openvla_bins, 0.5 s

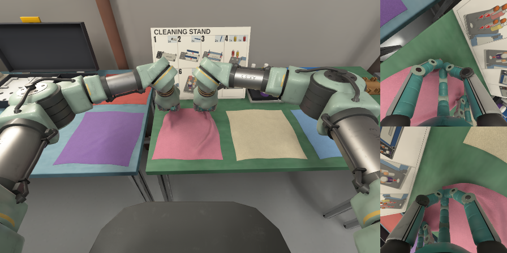R 56 -78 710, 1 29 96, -2 96 -29, 0, tips 0 -4 148, 7 3 145, -4 5 147. L -78 -79 713, 2 29 96, 3 -96 29, 0, tips 0 6 148, 12 -2 148, -4 -3 147. Base. Head 0 48. Camera 533, 0 -66 -75

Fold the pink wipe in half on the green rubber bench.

128 133 87 128 128 128 29 128 128 128 128 128 128 128 128 128 127 133 86 128 128 128 31 128 128 128 128 128 128 128 128 128 128 128 128 128 128
